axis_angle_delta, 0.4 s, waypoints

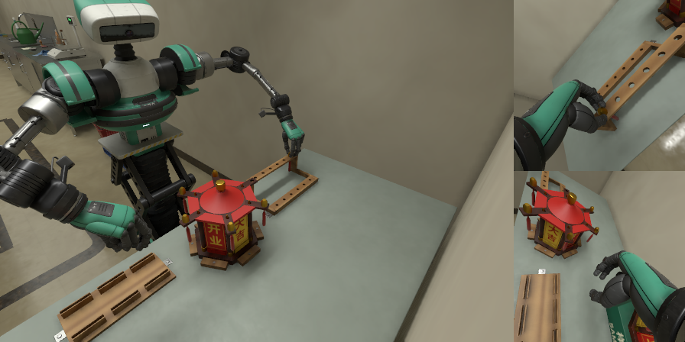R 543 -322 237, -1 2 -100, 56 83 1, 28, tips 15 25 124, 24 68 125, 6 68 125, -10 40 66, -21 40 60. L 433 415 109, 1 0 -100, -97 26 0, 12, tips 15 -34 124, 24 -61 125, 7 -61 125, -10 -41 60, -21 -40 55. Base. Camera 1020 -428 689, -57 61 -55, 74 68 -1

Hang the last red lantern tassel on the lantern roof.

right position: 0.0 0.0 0.0; gripper: 2.8; thumb: 0.0 0.0 0.0; middle: 0.0 0.0 0.0; ring: 0.0 0.1 -0.1; little: 0.0 0.0 0.0
left position: 0.1 -0.2 2.8; gripper: 0.0; thumb: 0.1 -0.7 -0.2; index: -0.1 0.4 -0.1; middle: 0.0 0.4 -0.2; ring: 0.0 -0.1 -0.3; little: 0.0 -0.2 -0.3
base: 0.0 0.0 0.0
